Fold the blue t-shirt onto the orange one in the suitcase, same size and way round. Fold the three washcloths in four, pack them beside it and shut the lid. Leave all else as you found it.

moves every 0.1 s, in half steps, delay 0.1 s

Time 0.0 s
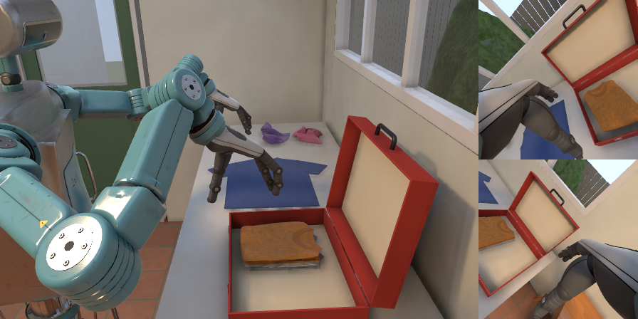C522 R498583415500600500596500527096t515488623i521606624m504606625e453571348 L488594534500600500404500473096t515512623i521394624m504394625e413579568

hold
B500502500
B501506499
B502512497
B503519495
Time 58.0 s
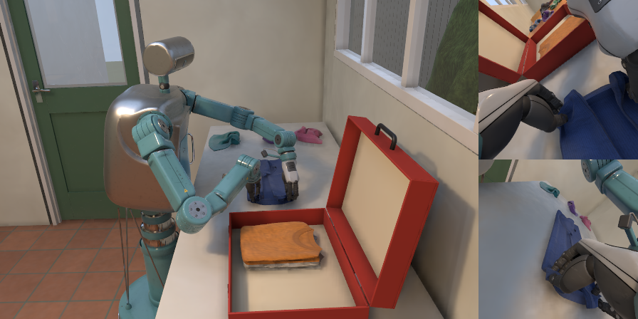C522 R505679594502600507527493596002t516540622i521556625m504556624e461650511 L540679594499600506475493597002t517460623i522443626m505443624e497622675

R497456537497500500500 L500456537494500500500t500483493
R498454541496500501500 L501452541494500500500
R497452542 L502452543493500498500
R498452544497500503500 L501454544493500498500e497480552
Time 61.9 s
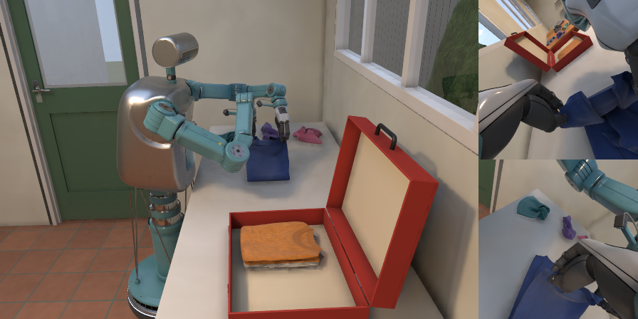C522 R504647666499600497527503596002t516540623i521556625m504556624e489634584 L541647666502600492475509597002t517459623i523443626m505443625e492612748

R500510513496500501500 L499510514497500500500
R499522527491500502500 L499522527493500498500
R498532538490500503500 L498532538490500498500
R499536543488500502500 L498536541490500498500
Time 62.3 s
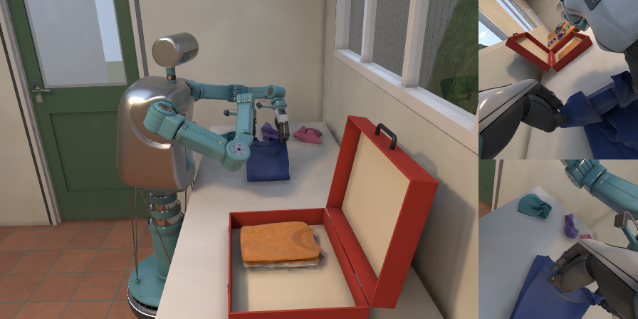C522 R504651671497600492527509596002t516539623i521556625m504556624e490634589 L541650670503599488476513596002t517459623i523443626m505443625e489616753

R499540543488500502500 L499542543490500498500
R499544543487500503500 L499546543489500496500
R501550541485498505500 L499550543489500496500
R500552540485498505500e502490543 L500552540487500498500
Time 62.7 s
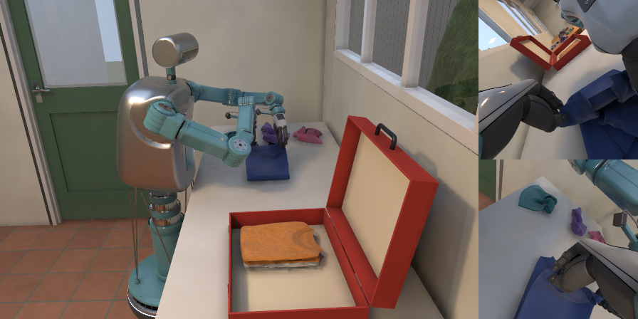C522 R504660679495598482526519595002t516539623i521556625m504556624e490634599 L541660679505598480476521595002t517459623i523443626m505443625e482622759

R499552535487500503500e509476535 L499554535487500498500
R499552533488500502500e510470531 L499554533489498496500
R499552530488500502500e508472530 L498552528489498496500
R500550524490500503500e504478533 L499550527490500498500
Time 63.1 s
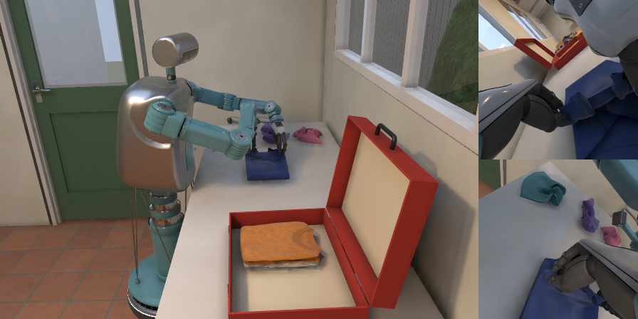C522 R504671686493596472526528592002t516539623i521556625m504556624e492629607 L541671686507596472476529592002t517459623i523443626m505443625e476629763

R500544518491500502500e502482530 L500546521493502498500
R500536516493500501500e501484526 L500538516493500498500
R501522510496500501500e500490516 L498522507m500506497
L500508503
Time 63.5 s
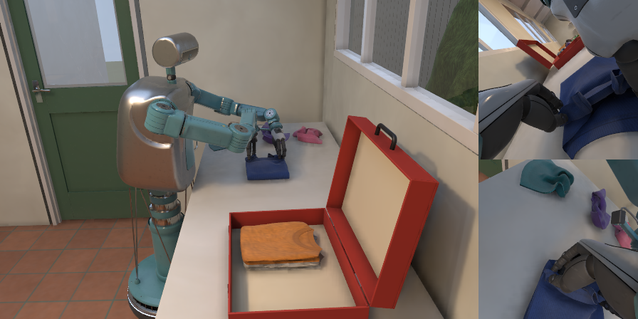C522 R504679689491594467525534591002t516539623i521556625m504555624e492625612 L540679689508594467476534591002t517459623i523443626m505443625e473633763

hold
hold
hold
hold
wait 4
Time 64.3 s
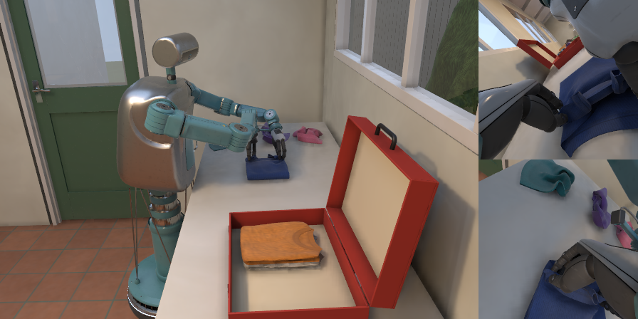C522 R504679689491594467525534591002t516539623i521556625m504555624e492625612 L541679689508594467476534591001t517459623i523443626m505443625e473633763

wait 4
R498500504 L500502503
R499502508e501488507 L501504507
R501504510e503484510 L501506510
R501502510e504486507 L499506508
Re501492504 L500504506
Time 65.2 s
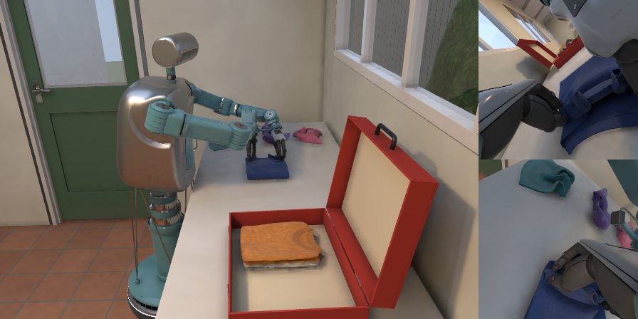C522 R504679691491594467525534591002t516539623i521556625m504556624e493623614 L541679690508594467476534591002t517459623i523443626m505443625e472634763

hold
hold
hold
hold
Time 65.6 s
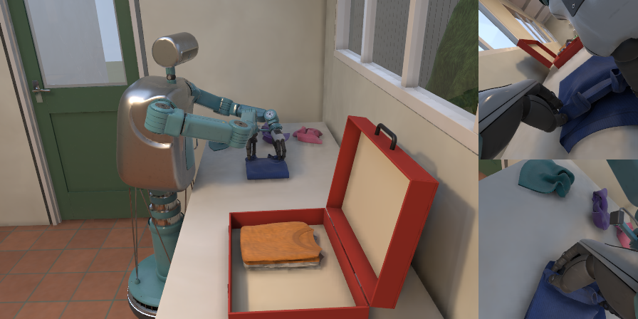C522 R504679691491594467525534591002t516539623i521556625m504556624e493623614 L541680691508594467476534591002t517459623i523443626m505443625e472633763

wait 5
R500500503t501515495i500489496 L500500503t500485494i498514494
R500500506t501513496i500490497m500497499 L500502506t499493498i498508497m500502499
R499500508503500500500t501509497i500493497m500499499 L499502508t498503500i498500499m500498500
R499500508t500501499i499500499m500502500 L501500510t498507501i499497499m500497500
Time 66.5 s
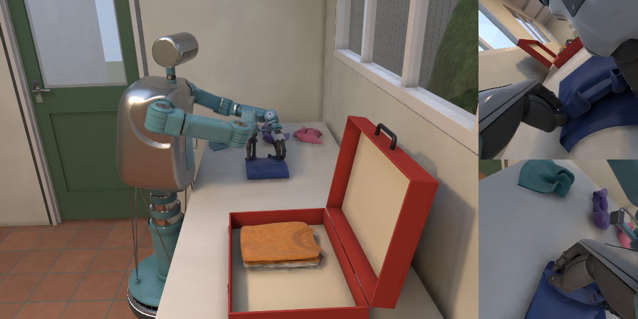C522 R504679692491594467525534591002t516539624i522556625m504556624e492623614 L540680691508594467476534591002t517460623i522443626m504443625e472633763

R501500507t499492501i499507500m500507501 L501500507t499511501i500494499m500494500
R501500507502500499500t499494501i500504501m500504501 L501500507t499508501i500495500m500497500
R501500507t500489501i500509501m500508501 L501500507t500508501i500494501m500494501
R501500507502500499500t500496500i500503500m500502500 L499500508t500503500m500497500
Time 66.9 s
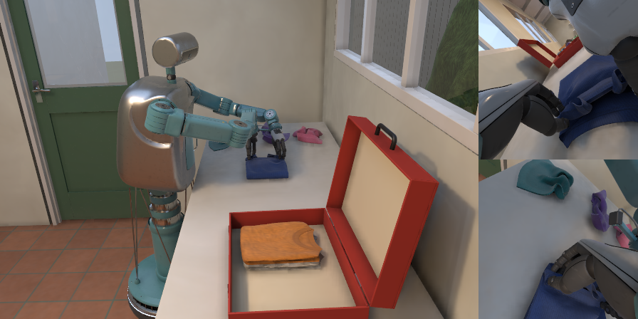C522 R504679694491595469525532591013t515533624i521561625m504561625e492623615 L541680693508594467476534591017t515470624i521437625m504438625e471633764

R499500508503500500500t500493500i500507500m500507500 L499500508t500505500i500495500m500494500
R499500508504502499500 L501500510i500496500
R500500518510504497500 L501498517503500500500
R501498526515506495500 L501498526507500502500
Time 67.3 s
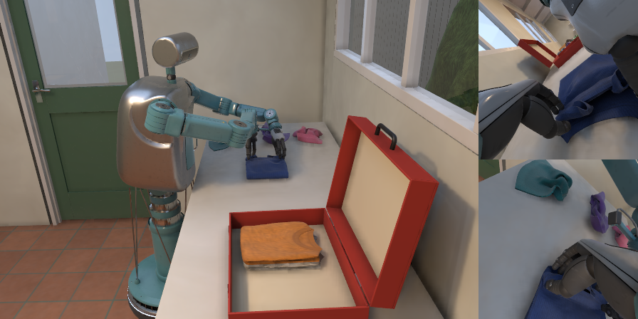C522 R504679695492595470526531592026t515527624i521567626m504567625e492623616 L541680695508594467476534591027t515474624i521432625m504432625e471633764

R500494524519508494500 L501494526511500504500
R499490514520512493500 L501490523514500504500
R500474503519520492500 L500480513515500503500
R498454494518524493500 L500470503514500504500
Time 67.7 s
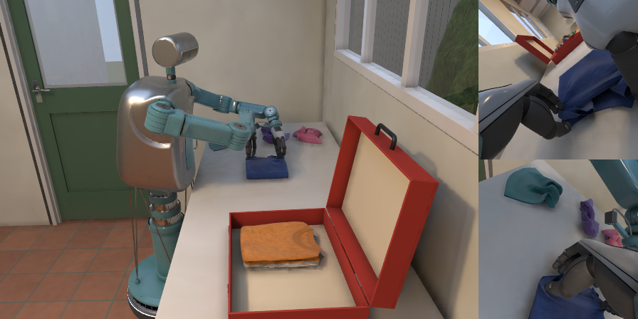C522 R504678700495599485534516593029t515525624i521569626m504569625e492626612 L541678701506597475476526594029t515475624i521431625m504431625e472629766

R497442487513528494500e517480467 L500454497514500504500e516464507
R496440483512530495500e521460469 L499444496514502504500
R495444475509532495500e516462473 L499444496513502502500
R492450470505534496500e512472477 L498448494513504502500
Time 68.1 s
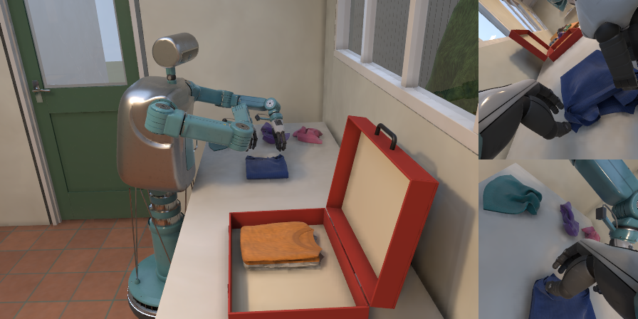C522 R503666698497600496553505585029t515525624i521569626m504569625e495620605 L541668701504599485476515596029t515475624i521431625m504431625e475622767

R490456461503534497500e513464476 L498452491513506502500
R489462454502532499500e514460470 L497454487511508504500
R489466447502528499500e508472467 L497458484511508504500
R487470445502526499500e505486466 L496462483511506504500
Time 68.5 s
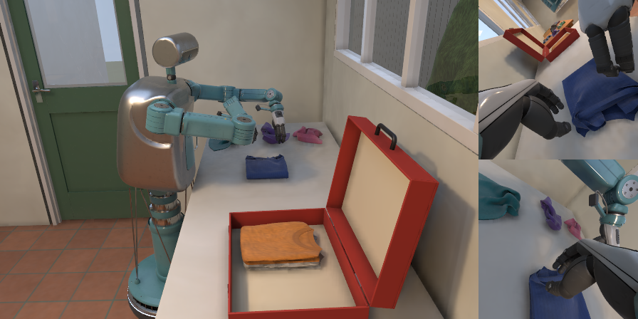C522 R501657689499600499572502570029t515525624i521569626m504569625e498613599 L540658699502600494480507598029t515475624i521431625m504431625e479616765

R490476448502524499500 L497468481510506502500
R491482455502520499500 L497474484507506502500
R494488471500512500500 L498484491
hold
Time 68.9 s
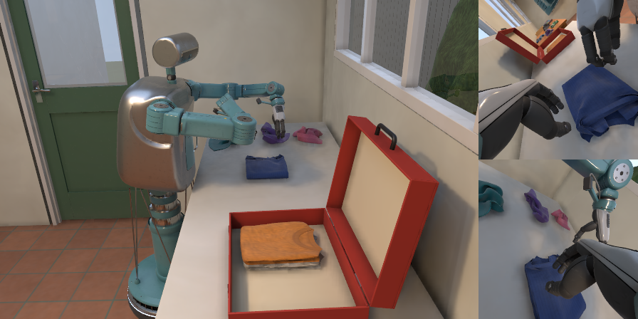C522 R499652679500600501582499557029t515525624i521569626m504569625e498612593 L539652696500600500484500599029t515475624i521431625m504431625e483613763

L500500500500500500500
hold
hold
hold
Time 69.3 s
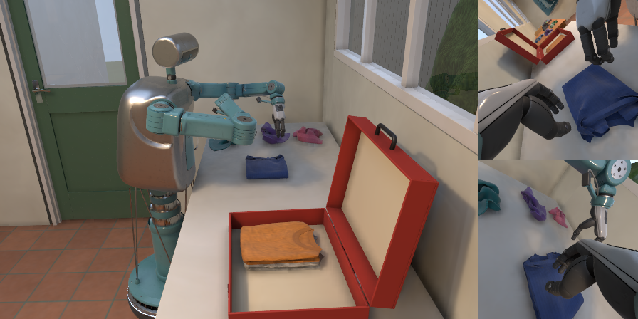C522 R499652678500600500582500557029t515525624i521569626m504569625e498612593 L539652696500600500484500599029t515475624i521431625m504431625e483613763

B500500499
B498506493
B495517480
B493530465
B491541453
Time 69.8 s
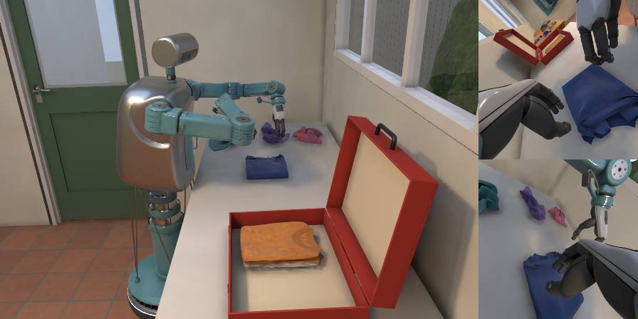C522 R499652678500600500584500554029t515525624i521569626m504569625e496612594 L539652695500600500486500599029t515475624i521431625m504431625e485613763

B489550443
B487556435
B487560430
B487561429
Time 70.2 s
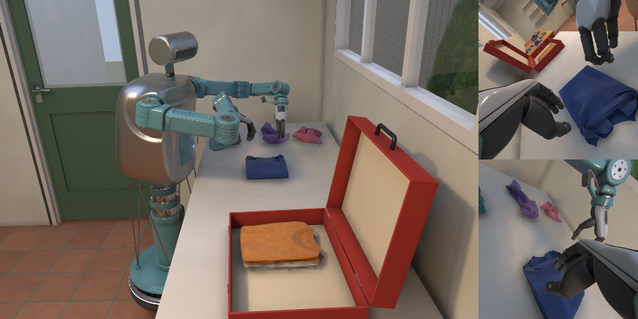C522 R498652684500600500593500537029t515525624i521569626m504569625e476612603 L541652692500600500506500600029t515475624i521431625m504431625e503613771

B488560431
B488555437
B489548444
B491539455
